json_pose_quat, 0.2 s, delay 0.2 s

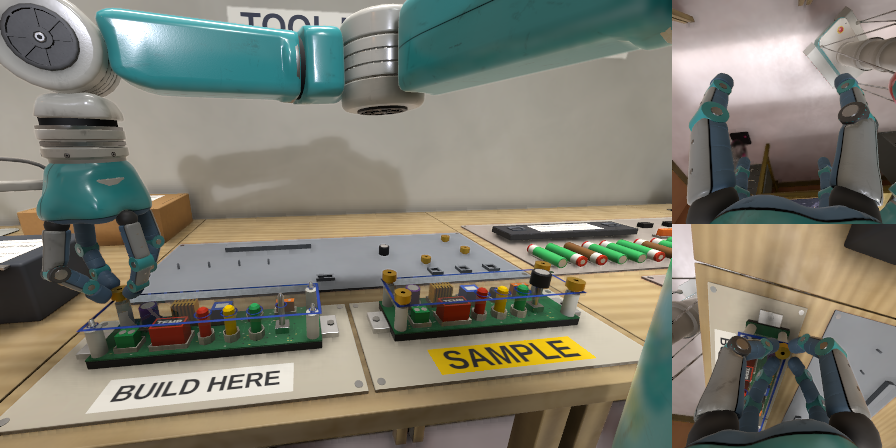R 485 -98 911, 0 0 -100, 36 -93 0, 19, tips 0 -16 122, 16 0 121, 0 16 122, -16 0 122. L 311 398 1148, 0 0 -100, 0 -100 0, 126, tips 0 73 123, 73 0 123, 0 -73 123, -73 0 123. Base. Head -46 17. Camera 142 -67 1057, 67 -69 -29, -72 -70 0
{"right": {"position": [0.485, -0.098, 0.911], "rotation": [0.001, -0.983, -0.185, -0.002], "gripper": 0.019, "thumb": [0.000, -0.016, 0.122], "index": [0.016, 0.000, 0.121], "middle": [0.000, 0.016, 0.122], "ring": [-0.016, 0.000, 0.122]}, "left": {"position": [0.311, 0.398, 1.148], "rotation": [0.000, -1.000, 0.001, 0.001], "gripper": 0.126, "thumb": [0.000, 0.073, 0.123], "index": [0.073, 0.000, 0.123], "middle": [0.000, -0.073, 0.123], "ring": [-0.073, 0.000, 0.123]}, "base": [0.000, 0.000, 0.000], "head": [-0.799, 0.297]}

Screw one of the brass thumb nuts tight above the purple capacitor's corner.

{"right": {"position": [0.484, -0.097, 0.915], "rotation": [0.000, -0.787, -0.617, -0.005], "gripper": 0.022, "thumb": [0.000, -0.018, 0.123], "index": [0.018, 0.000, 0.122], "middle": [0.000, 0.018, 0.123], "ring": [-0.018, 0.000, 0.123]}}
